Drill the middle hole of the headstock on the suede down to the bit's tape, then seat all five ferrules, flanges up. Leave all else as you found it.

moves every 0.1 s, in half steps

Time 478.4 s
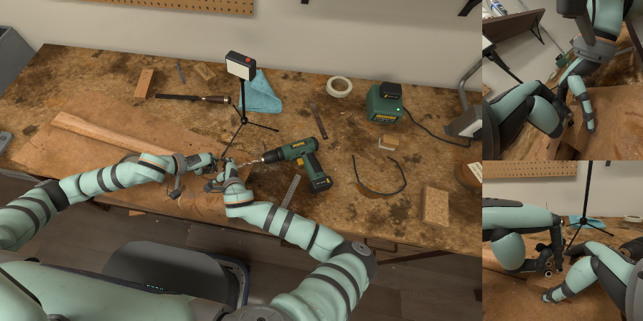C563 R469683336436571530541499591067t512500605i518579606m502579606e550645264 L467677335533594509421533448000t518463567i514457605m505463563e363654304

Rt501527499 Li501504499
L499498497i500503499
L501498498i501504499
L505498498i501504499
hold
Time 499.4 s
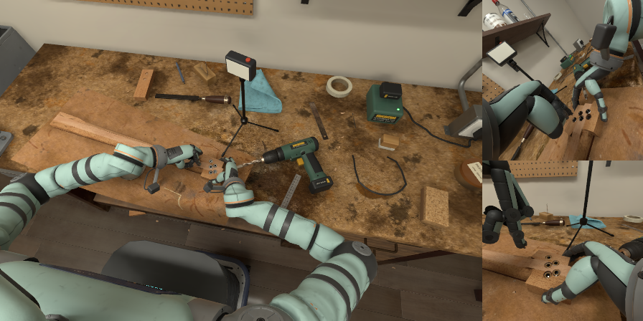C563 R469683336436571530541499591067t512499604i517578606m503578606e550645264 L457665335533594509421532448000t518463568i515462604m505463563e353647307

Li499497501
L499500497
L508512498i500499501
L516526495i500499500
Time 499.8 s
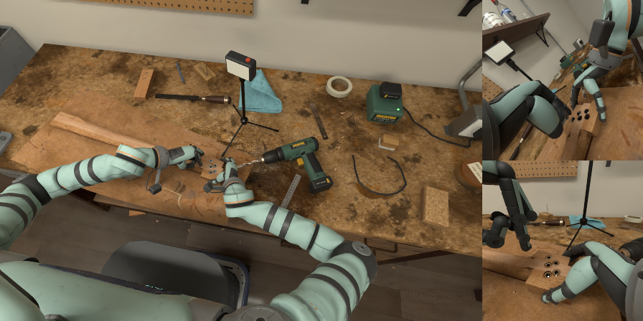C563 R469683336436571530541499591067t512499604i517578606m503578606e550645264 L458667335533594509421532448000t518463567i515461604m505463563e354648306

L519532495i500499500
L519532495
L518532496i500501500
L518530496
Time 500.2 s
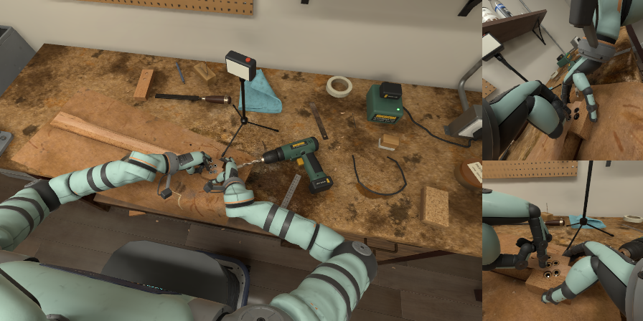C563 R469683336436571530541499591067t512499604i517578606m503578606e550645264 L463675335533594509421532448000t518463567i515460604m505463563e358652304

L511524497i500501500
L502516497i500499500
L499510497
L499508497
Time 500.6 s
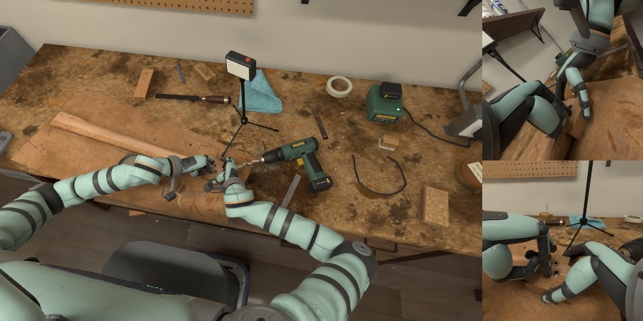C563 R469683336436571530541499591067t512499604i517578606m503578606e550645264 L464679334533594509421532448000t518463567i515462604m505463563e359654302

L499508497
L498508499
L498508499
L498510499
hold
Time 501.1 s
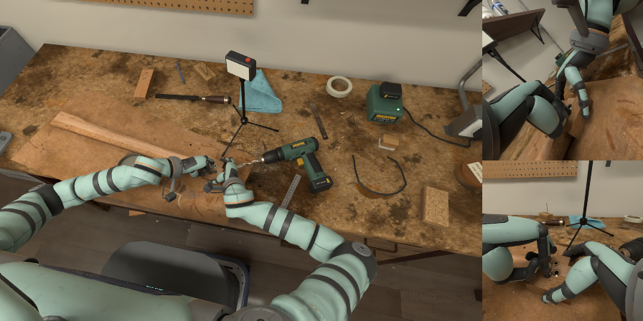C563 R469683336436571530541499591067t512499604i517578606m503579606e550645264 L464679334533594509421533448000t518463568i515462604m505463563e359654302

L498510499i499496501
Li499498501
hold
Li499497501
L500514500
Rt506529499i501482500m499490500 L500518500
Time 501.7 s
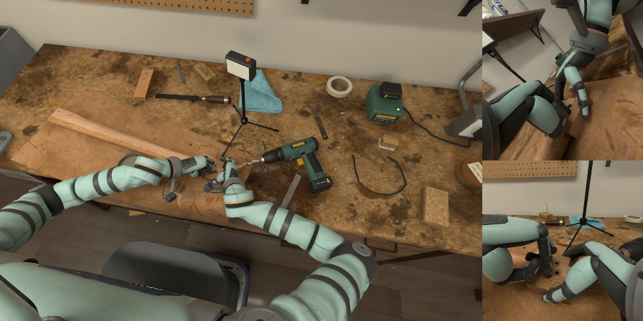C563 R469683336436571530541499591067t512500605i517579606m502579605e550645264 L464679334534594510421533448000t518463567i515461604m505463563e359655302

L500520500
hold
L502524501
hold
Rt504527499i500480500m500489499 Li499497501
hold
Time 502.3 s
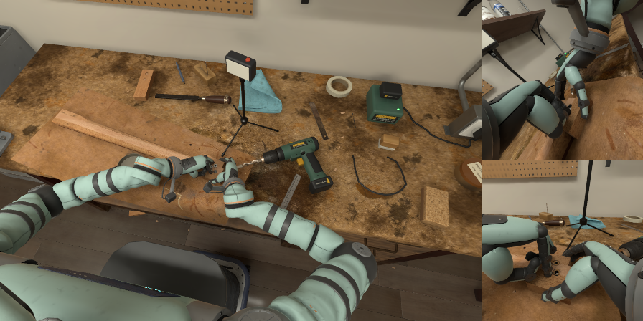C563 R469683336436571530541499591066t513500605i517579606m502579606e550645264 L464679334534593510422534448000t518463567i515461604m505463563e359655302

hold
L500520500
L500518500
L502516501i499497501
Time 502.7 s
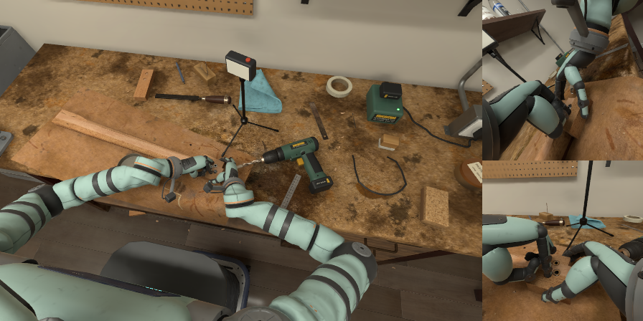C563 R469683336436571530541499591067t513500605i517579606m502579606e550645264 L464679334534594510421534448000t518463567i514460604m505463563e359655302

L500512500
Rt503527499m501489499 L500510500
L500508500
L501506498
